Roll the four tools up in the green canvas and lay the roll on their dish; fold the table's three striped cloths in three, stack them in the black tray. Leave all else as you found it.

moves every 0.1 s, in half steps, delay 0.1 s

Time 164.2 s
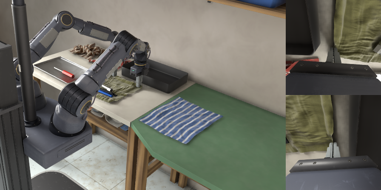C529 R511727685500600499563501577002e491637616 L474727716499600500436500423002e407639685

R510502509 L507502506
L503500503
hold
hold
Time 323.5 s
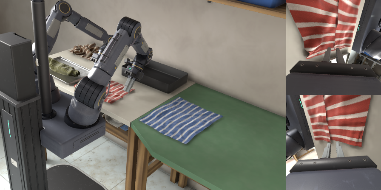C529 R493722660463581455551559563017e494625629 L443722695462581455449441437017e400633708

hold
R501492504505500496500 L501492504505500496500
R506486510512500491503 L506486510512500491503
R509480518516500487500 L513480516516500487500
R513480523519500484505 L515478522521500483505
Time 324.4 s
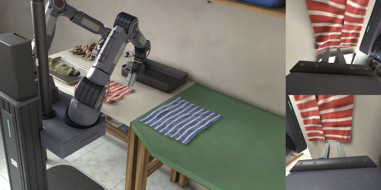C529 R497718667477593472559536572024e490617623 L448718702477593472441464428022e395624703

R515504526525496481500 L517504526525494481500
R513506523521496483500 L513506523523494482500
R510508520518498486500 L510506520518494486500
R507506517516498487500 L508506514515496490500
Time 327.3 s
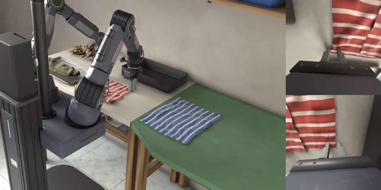C529 R501728676500600498560502580024e486616623 L453729711499600498442498418025e393621700

R499506496500500500495
L499504498
R499504496
L500504500
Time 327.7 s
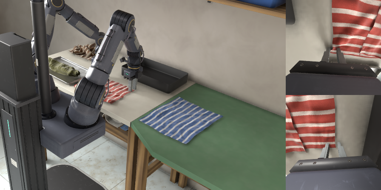C529 R501728676499600498560502580022e486616623 L453729711499600498442498418022e393622701

hold
R499504498500500500496 L500504500502500499496
hold
hold
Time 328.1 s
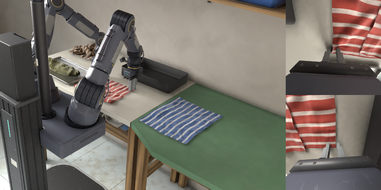C529 R501728676499600498560502580022e486616622 L453729711499600498442498418019e393622700

R500506500
hold
hold
R499504498502500499495 L499504498500500500495
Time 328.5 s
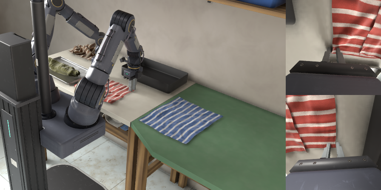C529 R501728676499600498560502580018e486616623 L453729711499600499442498418019e393622700

hold
hold
hold
R499506498 L498504501
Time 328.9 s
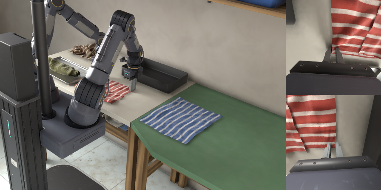C529 R501728676499600499560501580015e486616622 L453729711499600498442498418015e393622700

hold
R499506498500500500493 L498504501500500500493
R499504498500500500493 L497504499500500500493
R499504496499500498493 L499506498502500499495
R499506496
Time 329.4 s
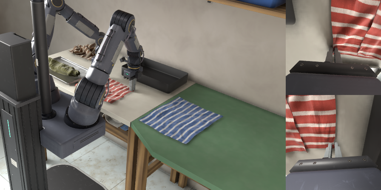C529 R501728676499600499560501580008e486616622 L453729711499600498442498418006e393622701

L497504499
hold
hold
hold
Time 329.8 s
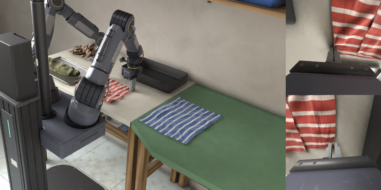C529 R501728676500600499560501580007e486615623 L453729711499600499442499418002e393621700

hold
R500504496 L499506498
hold
R500506496
L499504498
hold
hold
hold
hold
hold
L497506499
hold
L499504498
hold
hold
hold
L499506498
hold
hold
L499504498
R499508496
hold
R500506496
hold
L499506498
hold
L499504498
hold
hold
hold
hold
hold
L499506498
hold
hold
L499504498
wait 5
L499506498
hold
hold
L499504498
hold
hold
hold
hold
R499504496
hold
L497502499
R500502496
L499502498
R500502496500500500495
hold
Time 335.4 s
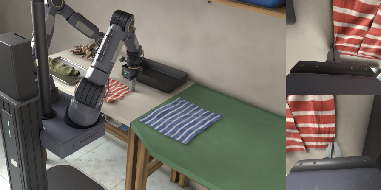C529 R501728676500600499560501580006e486615622 L453729711499600499442499418002e393621700

hold
R499502498
hold
L497500499
hold
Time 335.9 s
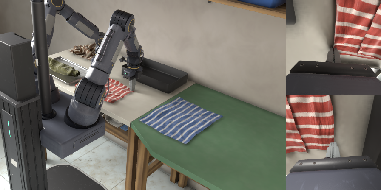C529 R501728676500600499560501580001e486615622 L453728711499600499442499418002e393621700

R501500497 L497498499
R501496497 L497496499
R501494497 L497494499
R501490497 L499490498
R501486497 L499486498
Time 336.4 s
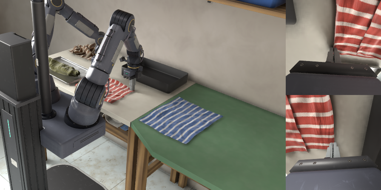C529 R501728676500600499560501580001e486615622 L453728711499600499442499418002e393621700

R499484498 L500484500
R499484498 L500484500
R499486498 L499486498
R499490498 L499488498
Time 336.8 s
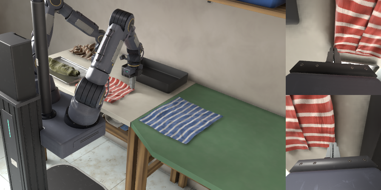C529 R501724676500600499560501580001e486614620 L453725711499600499442499418002e392620699

hold
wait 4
R501500497
hold
hold
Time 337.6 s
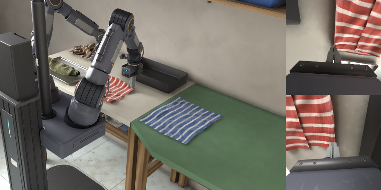C529 R501724676500600499560501580001e485614620 L453724711499600499442499418002e391619698

hold
R499490496 L497490497
R498480494500502500500 L496480495500502500500
R494472491 L493472492500504500500
R491466488500504500500 L492466490502506499500
